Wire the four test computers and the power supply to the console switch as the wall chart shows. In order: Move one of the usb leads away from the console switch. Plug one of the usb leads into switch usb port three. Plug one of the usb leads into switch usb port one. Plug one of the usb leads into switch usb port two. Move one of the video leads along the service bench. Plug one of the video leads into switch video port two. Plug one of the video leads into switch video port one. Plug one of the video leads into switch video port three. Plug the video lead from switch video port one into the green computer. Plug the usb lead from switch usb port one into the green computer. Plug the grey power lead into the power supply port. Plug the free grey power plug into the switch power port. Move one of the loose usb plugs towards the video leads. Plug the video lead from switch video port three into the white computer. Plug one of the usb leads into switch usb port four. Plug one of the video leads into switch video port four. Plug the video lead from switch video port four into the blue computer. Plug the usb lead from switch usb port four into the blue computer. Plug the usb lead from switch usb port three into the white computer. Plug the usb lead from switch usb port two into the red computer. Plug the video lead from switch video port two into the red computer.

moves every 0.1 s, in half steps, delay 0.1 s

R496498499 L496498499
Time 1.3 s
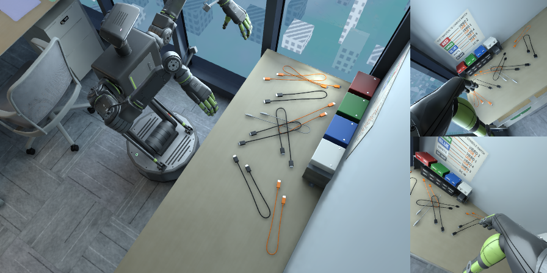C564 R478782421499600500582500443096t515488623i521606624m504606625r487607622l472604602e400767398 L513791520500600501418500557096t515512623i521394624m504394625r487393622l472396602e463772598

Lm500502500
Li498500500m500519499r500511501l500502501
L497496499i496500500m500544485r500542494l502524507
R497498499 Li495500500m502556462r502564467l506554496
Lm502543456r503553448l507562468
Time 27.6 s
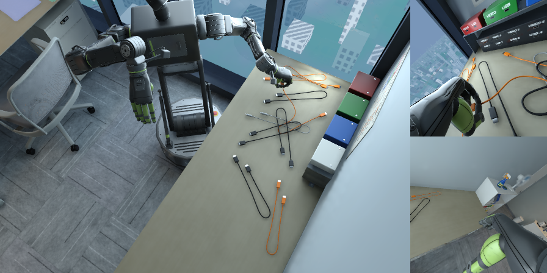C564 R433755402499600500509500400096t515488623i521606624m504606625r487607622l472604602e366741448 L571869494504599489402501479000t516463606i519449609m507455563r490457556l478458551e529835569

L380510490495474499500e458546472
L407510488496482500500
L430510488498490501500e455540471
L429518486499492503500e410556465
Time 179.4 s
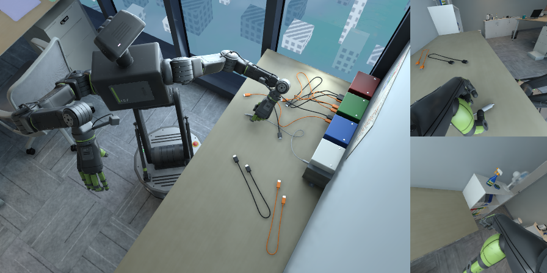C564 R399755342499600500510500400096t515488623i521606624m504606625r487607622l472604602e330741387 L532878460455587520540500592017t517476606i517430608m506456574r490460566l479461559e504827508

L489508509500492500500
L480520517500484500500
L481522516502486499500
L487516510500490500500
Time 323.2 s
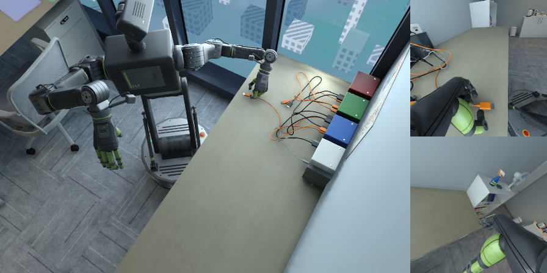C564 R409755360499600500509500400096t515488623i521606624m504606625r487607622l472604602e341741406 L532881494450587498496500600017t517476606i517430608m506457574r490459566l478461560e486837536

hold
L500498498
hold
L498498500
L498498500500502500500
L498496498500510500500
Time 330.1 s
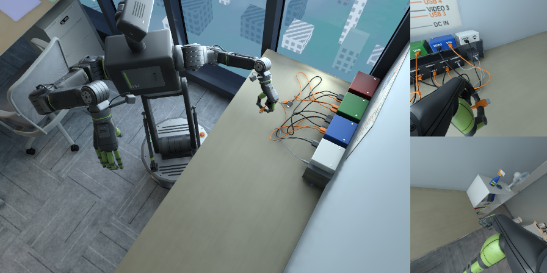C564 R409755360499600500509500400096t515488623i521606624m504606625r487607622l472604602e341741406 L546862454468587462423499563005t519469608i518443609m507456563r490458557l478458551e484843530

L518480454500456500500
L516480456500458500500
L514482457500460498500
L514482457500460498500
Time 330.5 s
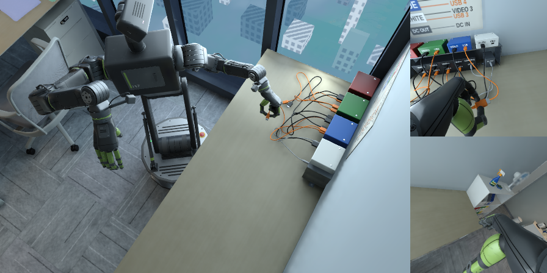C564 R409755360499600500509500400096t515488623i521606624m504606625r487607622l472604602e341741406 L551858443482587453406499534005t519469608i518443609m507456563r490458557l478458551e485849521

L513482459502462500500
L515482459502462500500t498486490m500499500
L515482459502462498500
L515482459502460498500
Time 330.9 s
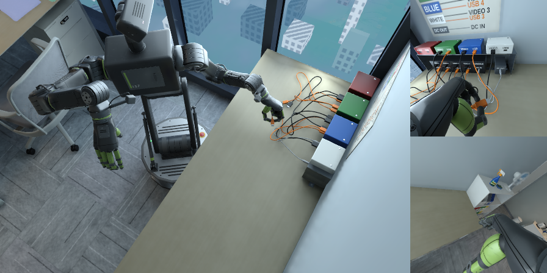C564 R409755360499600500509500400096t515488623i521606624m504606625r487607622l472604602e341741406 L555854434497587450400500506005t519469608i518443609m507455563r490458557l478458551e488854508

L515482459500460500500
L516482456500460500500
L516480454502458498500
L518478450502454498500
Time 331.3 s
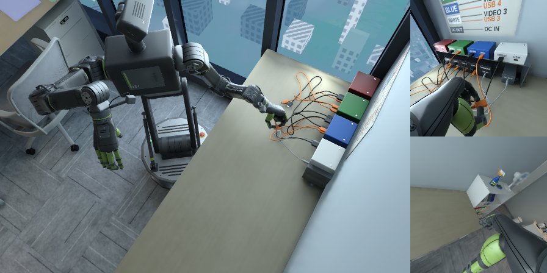C564 R409755360499600500509500400096t515488623i521606624m504606625r487607622l472604602e341741406 L559850425512587451403499476005t519469607i518443609m507455563r490458557l478458551e493857491

L522478446502452498500
L525480442502450498500
L527480442500448498500e512470383
L527482443500452498500e493466374
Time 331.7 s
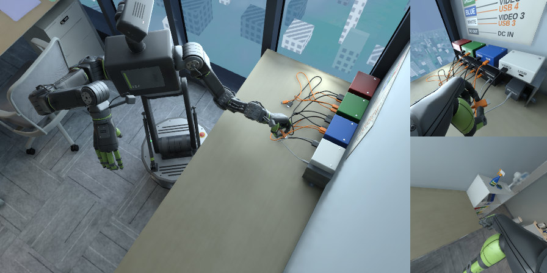C564 R409755360499600500509500400096t515488623i521606624m504606625r487607622l472604602e341741406 L565847413528587459418500443005t518469607i518443609m507455563r490458557l478458551e498854469

L528486445500458500500e482460379
L526492452502466498500e483458399
L527496462502474498500e489460423
L520502474500486500500e496472454
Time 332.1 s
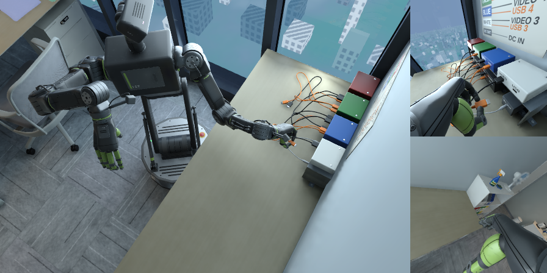C564 R409755360499600500509500400096t515488623i521606624m504606625r487607622l472604602e341740406 L572844401540587470440500420005t518469607i518443609m507455563r490458557l478458551e496846444

L515502487498494500500
L508500495
hold
L498496502500500498500
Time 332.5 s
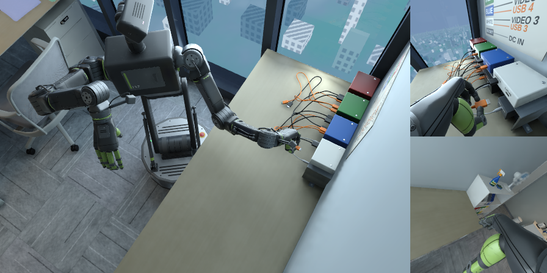C564 R409755360499600500509500400096t515488623i521606624m504606625r487607622l472604602e341740406 L576845397542587473446500416005t518469607i518443609m507455563r490458557l478458551e496842438

hold
hold
hold
L498498502
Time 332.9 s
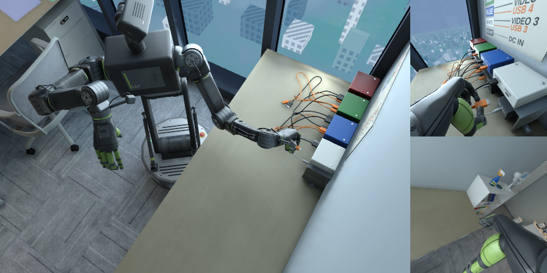C564 R409755360499600500509500400096t515488623i521606624m504606625r487607622l472604602e341740406 L576845397542587473446500416005t518469607i518443609m507455563r490458557l478458551e496842438

hold
Lt498486490
hold
hold
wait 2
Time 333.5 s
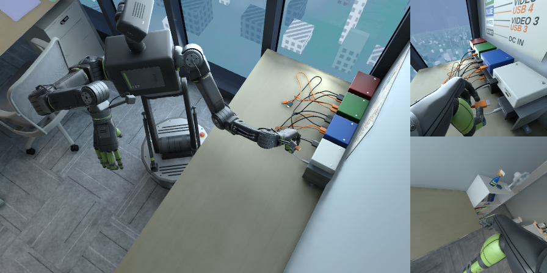C564 R409755360499600500509500400096t515488623i521606624m504606625r487607622l472604602e341740406 L576845397542587473446500416005t517468607i518442610m507455563r490458557l478458551e496842438

L496496502
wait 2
L498496502
hold
L506498499498496500500
L519502492496490496500
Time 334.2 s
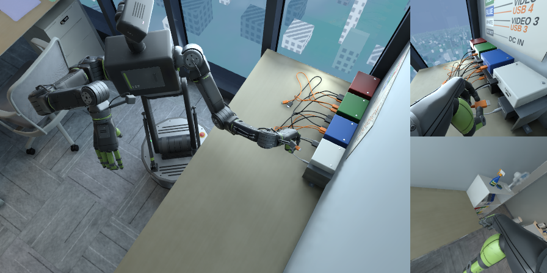C564 R409755360499600500509500400096t515488623i521606624m504606625r487607622l472604602e341740406 L576845397542587473446500416005t517468607i518442610m507455563r490458557l478458551e496842438

L531504485494486495500
L533504483494486495500
L529502486496488496500
L523500488496494498500
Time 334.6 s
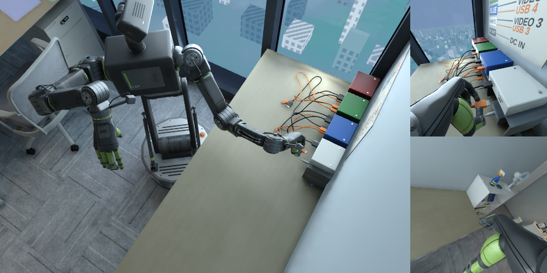C564 R409755360499600500509500400096t515488623i521606624m504606625r487607622l472604602e341740406 L583846394547584474455498411005t517468607i518442610m507455563r490458557l478458551e498838435

L517496491
L510496495
L506494498
hold
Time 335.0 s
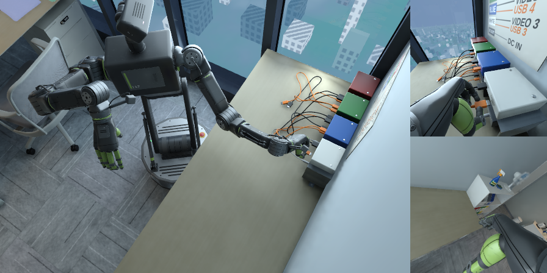C564 R409755360499600500509500400096t515488623i521606624m504606625r487607622l472604602e341740406 L587846392548584474456497410005t517468607i518442610m507455563r490458557l478458551e501834432

hold
hold
hold
L500498498500500498500
L502498496
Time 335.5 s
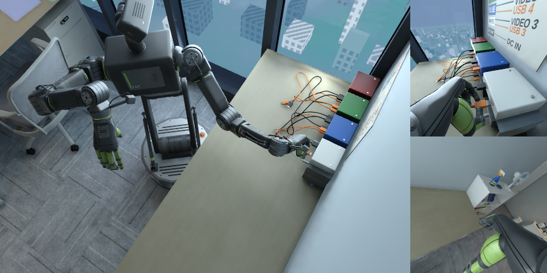C564 R409755360499600500509500400096t515488623i521606624m504606625r487607622l472604602e341740406 L587846392548584474456497410005t517468607i518442610m507455563r490458557l478458551e501834432

L504496498
L504496498
L504496498
hold
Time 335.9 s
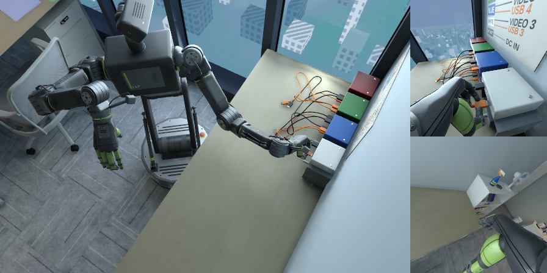C564 R409755360499600500509500400096t515488623i521606624m504606625r487607622l472604602e341740406 L588846391549583474456498410005t516468607i518442610m507455563r490458557l478458551e502833432

L502496500
hold
hold
hold
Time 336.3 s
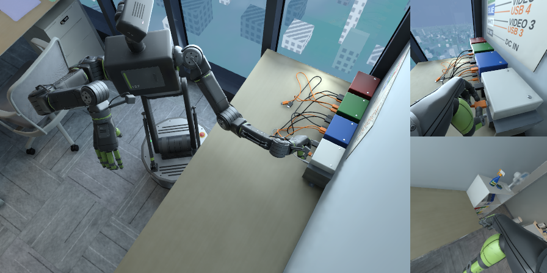C564 R409755360499600500509500400096t515488623i521606624m504606625r487607622l472604602e341740406 L589846391549583474456497410005t516468607i518442610m507455563r490458557l478458551e502832431

L500496498500494498500t502483488i506525480
L502496496500490498500t502482487i506526479
L503496494500490498500t502481487
L505496494500492498500
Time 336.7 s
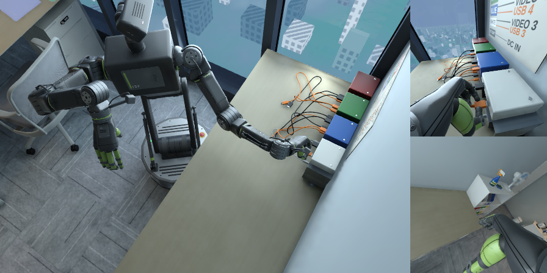C564 R409755360499600500509500400096t515488623i521606624m504606625r487607622l472604602e341740406 L589846390550583476461498408004t515468607i518442610m507455563r490458557l478458551e503831430

L509496491500490500500
L511498489500488500500
L513496491498492500500
L515498491
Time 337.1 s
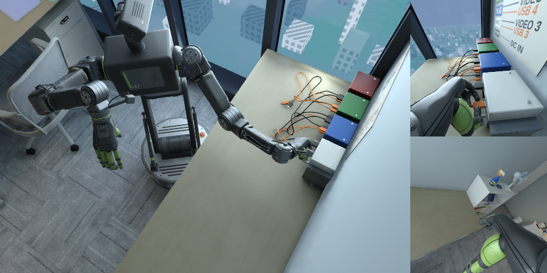C564 R408755360499600500509500400096t515488623i521606624m504606625r487607622l472604602e341740406 L590846389552583481468498405003t512466606i518441610m507455563r490458557l478458551e504827427

L515498491
L515498491t508484489i506526479
L511498493500500500500
L510498495t509483488
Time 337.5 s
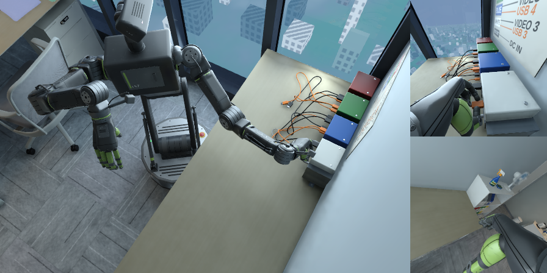C564 R408755360499600500509500400096t515488623i521606624m504606625r487607622l472604602e341741406 L591846388552583481469498405003t511465605i518440610m507455563r490458557l478458551e506824426

hold
hold
L506498498t507485493i504522486
L502498500t502495498i501508496
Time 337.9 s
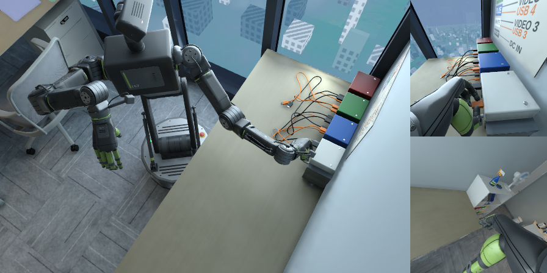C564 R408755360500600500509500400096t515488623i521606624m504606625r487607622l472604602e341741406 L591846388552583481469498405003t511465605i518440610m507455563r490458557l478458551e506823426

Lt500501500i500499500
Lt499504500i499497500
Lt500506501i500495500
L496498502t502511501i499488498m500501505r500501502l500501501
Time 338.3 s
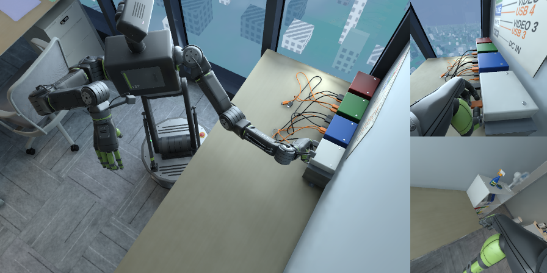C564 R409755360499600500509500400096t515488623i521606624m504606625r487607622l472604602e341741406 L592846388552583480468497405006t510468606i518438611m507455563r490458557l478458551e506824426

L491488507t505507502i499489497m500500506r500502507l501502505
L487480511t505504500i499495498m500500506l500501504
L479468516502500498500t504500500i500501499m499500506r500501504l500501503
L469458519t502500499r500500502l500500502
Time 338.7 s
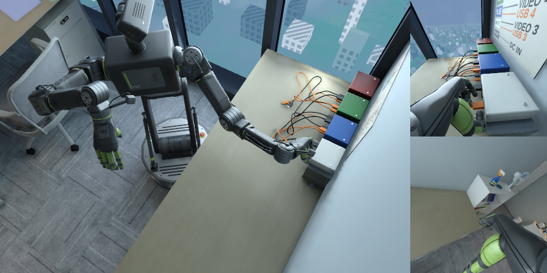C564 R409755360499600500509500400096t515488623i521606624m504606625r487607622l472604602e341740406 L590843389552583480468497405019t515476607i517428608m507455569r490460563l479460555e505825426

L462456523m500501504r500500502
L456462528t501500500m500501502l500500502
L450470530r500500502l500500502e466526501
L449476532502500500500e449524490
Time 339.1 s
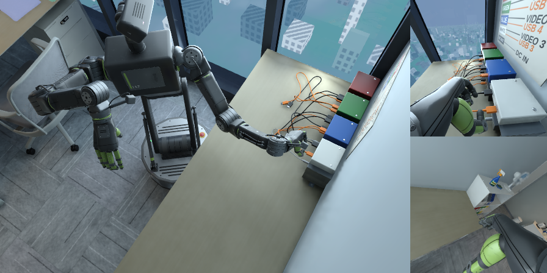C564 R409755360499600500509500400096t515488623i521606624m504606625r487607622l472604602e341740406 L582836394552583481468498405017t517476606i517430608m506456574r490460565l478460557e501830428

L447482533e445522491
L451486532l500500501e458522500
L464490525502498500500
L475494518
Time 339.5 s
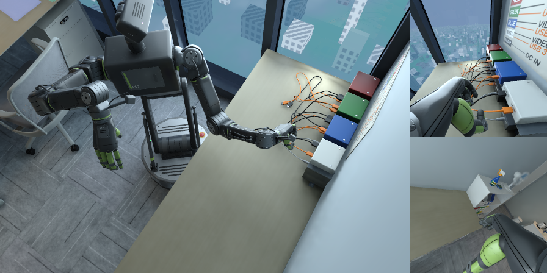C564 R409755360499600500509500400096t515488623i521606624m504606625r487607622l472604602e341740406 L571832401552583481468499405017t517475606i517430608m506456574r490460566l478460559e491836427

Ll501501501
hold
hold
L496496502
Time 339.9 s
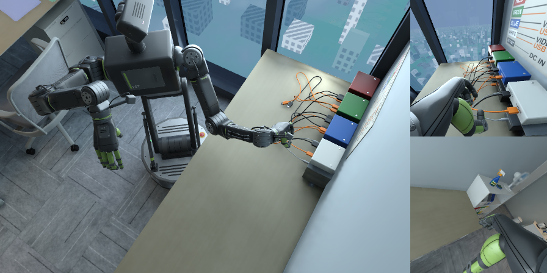C564 R409755360499600500509500400096t515488623i521606624m504606625r487607622l472604602e341740406 L570832402552583482469499405017t517475606i517430608m506456574r490460566l479461560e489837428

L496496502
B499501500
B494505500
B483513500
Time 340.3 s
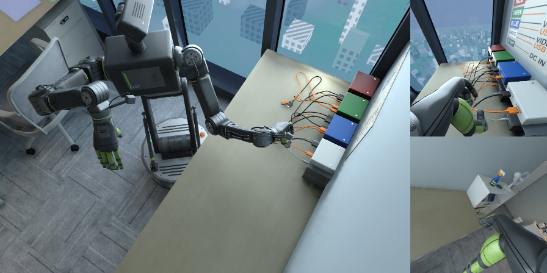C564 R409755360499600500509501400096t515488623i521606624m504606625r487607622l472604602e341740406 L570832402552583482469499405017t517475606i517430608m506456574r490460566l479461560e489837428

B472522500
B462529501
B456534501
L504500506500500500500 B453536501
